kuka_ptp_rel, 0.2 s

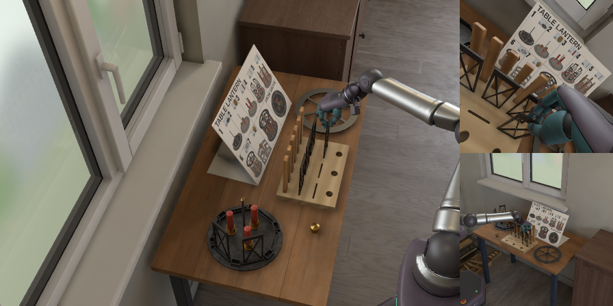R joints 95 72 75 67 -45 53 -39, 445 -501 174, 0 0 -100, 100 -2 0, 1, tips 15 39 124, 24 54 126, 6 54 125, -10 40 64, -21 39 58. Torso joints 594. Base. Camera 315 852 1631, 22 -60 -77, -96 -28 -5

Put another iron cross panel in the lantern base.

PTP_REL {A1 -0.02, A2 -1.00, A3 0.47, A4 -0.42, A5 0.61, A6 1.03, A7 0.15}
GRIP(0.0)
SET_ring({ring_x 0.1, ring_y -0.2, ring_z -2.7})
SET_little({little_x 0.6, little_y 0.1, little_z -1.2})
